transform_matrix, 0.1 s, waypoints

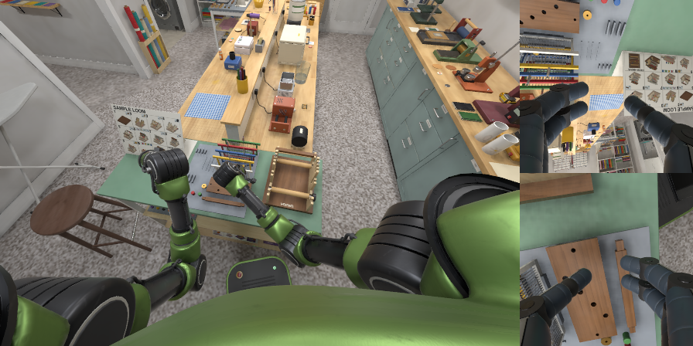R 482 14 134, -9 -4 -99, -90 43 7, 30, tips 0 -24 145, 12 23 146, -12 23 147. L 516 246 376, 57 4 -82, 21 96 19, 38, tips 0 28 146, 12 -27 147, -12 -27 147. Base. Camera 101 -11 899, 51 -9 -85, -17 -99 0
right matrix: -0.421 -0.902 -0.093 0.482 -0.904 0.426 -0.039 0.014 0.074 0.068 -0.995 0.134; gripper: 0.030; thumb: 0.000 -0.024 0.145; index: 0.012 0.023 0.146; middle: -0.012 0.023 0.147
left matrix: -0.793 0.212 0.571 0.516 0.285 0.958 0.040 0.246 -0.539 0.195 -0.820 0.376; gripper: 0.038; thumb: 0.000 0.028 0.146; index: 0.012 -0.027 0.147; middle: -0.012 -0.027 0.147
base: 0.000 0.000 0.000

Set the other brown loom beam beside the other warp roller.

right matrix: -0.392 -0.918 -0.062 0.482 -0.919 0.393 -0.014 0.091 0.037 0.052 -0.998 0.092; thumb: 0.000 -0.025 0.145; middle: -0.012 0.024 0.147
left matrix: -0.790 0.218 0.574 0.516 0.291 0.956 0.039 0.246 -0.540 0.198 -0.818 0.376; index: 0.012 -0.027 0.146; middle: -0.012 -0.028 0.147
base: 0.000 0.001 0.001
